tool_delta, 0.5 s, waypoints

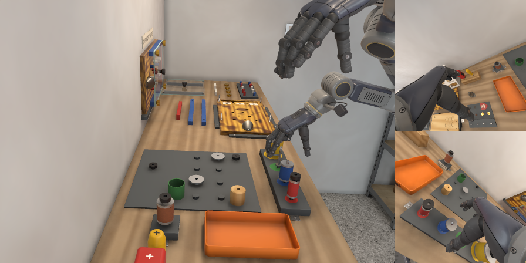R 292 455 879, 0 100 0, -100 0 -7, 96, tips 16 -11 123, 23 106 124, 6 101 125, -10 40 66, -22 39 59. L 193 115 525, 0 100 0, 97 0 24, 96, tips 15 12 123, 21 -106 124, 4 -106 125, -13 -107 122, -28 -104 102. Base. Camera 574, 1 41 91, 100 -4 0

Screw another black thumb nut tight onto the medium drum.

R485510499500500493478t500517501i501486502m500492500r500500500l500500500 L500500500 B500500500
